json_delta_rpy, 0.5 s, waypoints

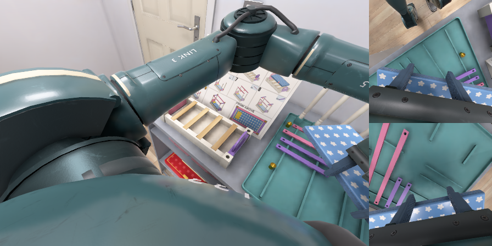R 499 -213 175, 1 -2 -100, -68 -73 0, 70. L 388 -112 173, -1 1 -100, 68 73 0, 71. Base. Head 46 49. Camera 84 56 495, 46 47 -75, 72 -70 0

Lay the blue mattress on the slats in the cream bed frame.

{"right": {"position": {"x": -2.7, "y": 2.9, "z": 0.1}, "rotation": {"roll": 0.5, "pitch": 0.5, "yaw": 0.2}, "grip": 0.63}, "left": {"position": {"x": 2.3, "y": -1.9, "z": 0.8}, "rotation": {"roll": -0.4, "pitch": -0.5, "yaw": -0.2}, "grip": 0.64}, "base": {"forward": 0.0, "left": 0.6, "turn_left": 0.7}, "head": {"pan": -0.1, "tilt": 0.0}}
